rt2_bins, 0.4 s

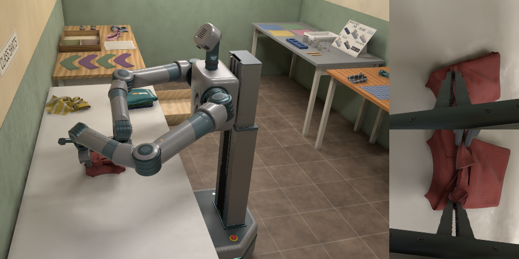R 517 125 822, 6 -45 -89, -1 -89 45, 7. L 662 126 822, -5 -45 -89, 2 -89 45, 7. Base. Camera 553 1600 1805, -23 -84 -49, -97 24 4

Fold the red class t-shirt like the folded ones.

0 127 131 129 135 129 128 216 128 131 129 135 127 130 216 128 128 128
